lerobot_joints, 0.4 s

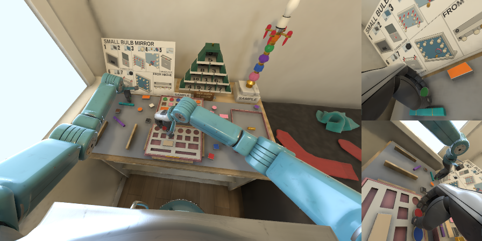R joints 54 3 -66 81 37 -60 8, 482 111 807, 1 2 -100, 54 84 3, 23, tips 15 25 125, 21 63 125, 4 63 125. L joints 53 17 -17 53 7 -60 29, 680 351 796, 2 1 -100, -92 -38 -2, 27, tips 15 -25 124, 21 -66 125, 4 -69 125. Torso joints 285. Base. Head 4 54. Camera 150 5 1330, 59 4 -81, 7 -100 0
{"right_j1.pos": 53.8, "right_j2.pos": 3.2, "right_j3.pos": -65.7, "right_j4.pos": 80.8, "right_j5.pos": 37.4, "right_j6.pos": -60.1, "right_j7.pos": 7.9, "right_grip.pos": 24, "right_thumb_x.pos": 14.9, "right_thumb_y.pos": 24.8, "right_thumb_z.pos": 124.6, "right_index_x.pos": 21.2, "right_index_y.pos": 63.4, "right_index_z.pos": 125.4, "right_middle_x.pos": 3.6, "right_middle_y.pos": 62.7, "right_middle_z.pos": 125.3, "left_j1.pos": 52.6, "left_j2.pos": 17.5, "left_j3.pos": -16.9, "left_j4.pos": 52.8, "left_j5.pos": 6.8, "left_j6.pos": -59.5, "left_j7.pos": 28.8, "left_grip.pos": 28, "left_thumb_x.pos": 15.2, "left_thumb_y.pos": -25.4, "left_thumb_z.pos": 124.1, "left_index_x.pos": 20.9, "left_index_y.pos": -65.6, "left_index_z.pos": 125.1, "left_middle_x.pos": 4.5, "left_middle_y.pos": -68.7, "left_middle_z.pos": 124.9, "t1.pos": 285.0, "forward.pos": 0.0, "left.pos": 0.0, "turn_left.pos": 0.0, "pan.pos": 4.1, "tilt.pos": 54.0}

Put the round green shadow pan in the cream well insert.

{"right_j1.pos": 54.4, "right_j2.pos": 3.4, "right_j3.pos": -65.2, "right_j4.pos": 82.2, "right_j5.pos": 37.7, "right_j6.pos": -61.5, "right_j7.pos": 8.3, "right_grip.pos": 39, "right_thumb_x.pos": 14.9, "right_thumb_y.pos": 18.6, "right_thumb_z.pos": 124.6, "right_index_x.pos": 20.7, "right_index_y.pos": 71.1, "right_index_z.pos": 125.5, "right_middle_x.pos": 3.6, "right_middle_y.pos": 71.9, "right_middle_z.pos": 125.4, "left_j1.pos": 52.6, "left_j2.pos": 18.0, "left_j3.pos": -16.6, "left_j4.pos": 55.3, "left_j5.pos": 7.2, "left_j6.pos": -61.9, "left_j7.pos": 28.5, "left_grip.pos": 24, "left_thumb_x.pos": 15.2, "left_thumb_y.pos": -25.0, "left_thumb_z.pos": 124.2, "left_index_x.pos": 20.9, "left_index_y.pos": -65.5, "left_index_z.pos": 125.1, "left_middle_x.pos": 4.5, "left_middle_y.pos": -62.1, "left_middle_z.pos": 124.9, "t1.pos": 285.0, "forward.pos": -0.1, "left.pos": 0.0, "turn_left.pos": 0.0, "pan.pos": 4.2, "tilt.pos": 53.9}
